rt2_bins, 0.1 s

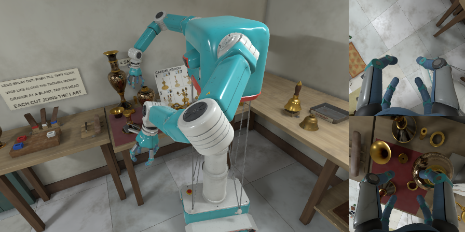R 453 -432 232, 18 -6 -98, -96 22 -19, 69, tips 0 -41 123, 42 0 123, 0 41 123, -41 0 123. L 394 283 205, 34 -1 -94, 42 -90 16, 56, tips 0 35 123, 34 0 123, 0 -34 123, -34 0 123. Base. Camera 294 861 735, -6 -85 -53, -99 12 -9

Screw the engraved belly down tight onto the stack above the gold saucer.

0 117 119 127 130 137 141 115 128 128 128 128 128 128 128 128 128 128 128 128 128 128 128 128 128 128 142 128 128 128 128 128 128 128 128 128 128 128 128 128 128 128
